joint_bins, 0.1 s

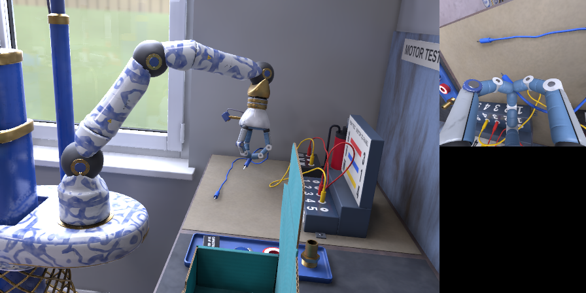R joints -18 27 8 76 -16 86 -22, 517 135 95, -5 -25 -97, 65 72 -22, 2, tips 0 -7 130, 9 3 132, -10 4 132. Torso joints 335. Base. Camera 530 -1001 496, -9 95 -31, 99 11 6

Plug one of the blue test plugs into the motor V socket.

125 125 128 129 133 115 146 0 128 128 128 128 128 128 128 128 128 128 128 128 128
